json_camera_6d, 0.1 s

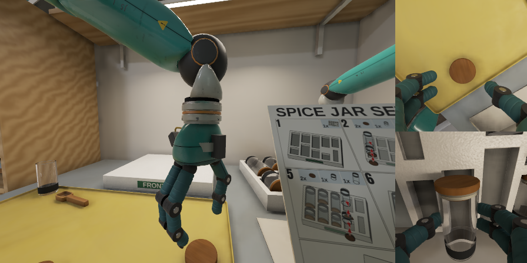R 474 81 524, -3 96 26, -100 -5 7, 43, tips 0 -33 145, 12 27 146, -12 27 147. L 4 134 210, -2 100 7, 76 -3 65, 64, tips 0 41 145, 12 -41 147, -12 -40 147. Base. Camera 235, 0 -100 -8
{"right": {"position": [0.474, 0.081, 0.524], "rotation": [-0.077, 0.260, -0.963, -0.997, -0.051, 0.066], "gripper": 0.043, "thumb": [0.000, -0.033, 0.145], "index": [0.012, 0.027, 0.146], "middle": [-0.012, 0.027, 0.147]}, "left": {"position": [0.004, 0.134, 0.210], "rotation": [-0.650, -0.061, 0.758, 0.760, -0.031, 0.649], "gripper": 0.064, "thumb": [0.000, 0.041, 0.145], "index": [0.012, -0.041, 0.147], "middle": [-0.012, -0.040, 0.147]}, "base": [0.000, 0.000, 0.000]}

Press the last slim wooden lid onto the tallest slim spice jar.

{"right": {"position": [0.472, 0.092, 0.527], "rotation": [-0.070, 0.327, -0.942, -0.997, -0.042, 0.059], "gripper": 0.028, "thumb": [0.000, 0.006, 0.128], "index": [0.012, -0.006, 0.133], "middle": [-0.012, -0.007, 0.132]}, "left": {"position": [0.005, 0.151, 0.211], "rotation": [-0.650, -0.061, 0.758, 0.760, -0.031, 0.649], "gripper": 0.064, "thumb": [0.000, 0.041, 0.145], "index": [0.012, -0.040, 0.147], "middle": [-0.012, -0.041, 0.147]}, "base": [0.000, 0.000, 0.000]}
